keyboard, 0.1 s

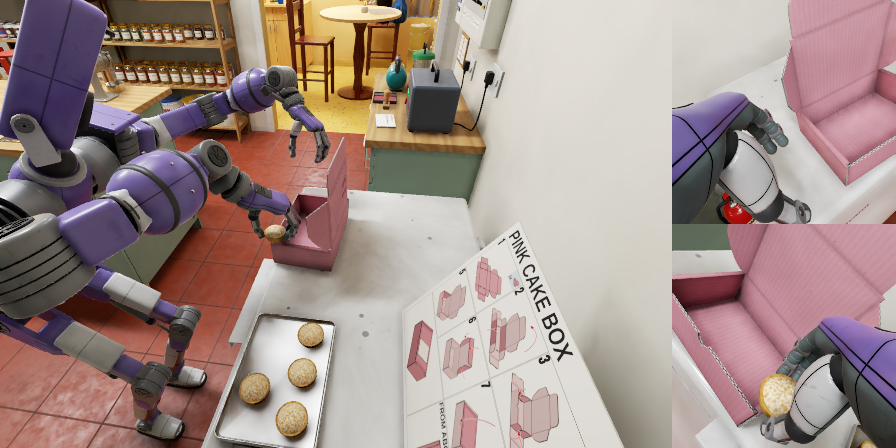R -139 488 575, -1 100 2, 97 0 23, 43, tips 15 16 125, 21 74 126, 4 74 126, -13 69 121. L -89 453 868, -14 94 -31, -92 0 39, 64, tips 15 -7 125, 21 -86 125, 4 -86 125, -13 -86 122. Base. Camera 593, 0 63 78, 100 0 0

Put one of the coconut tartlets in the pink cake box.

R> d10 f1 w27 i1 x16
